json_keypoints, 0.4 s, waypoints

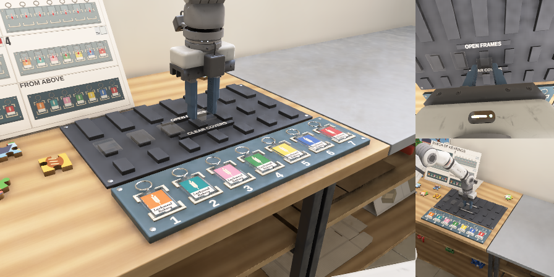R 629 43 31, 0 0 -100, 36 -93 0, 34. Camera 0 197 317, 85 -23 -47, -24 -97 2
{"arm": {"points": [629.3, 42.9, 151.2, 619.3, 68.3, 31.2, 639.1, 17.5, 31.2]}}

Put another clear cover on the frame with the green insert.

{"arm": {"points": [534.1, 5.6, 155.7, 524.3, 30.6, 35.7, 543.7, -19.2, 35.7]}}
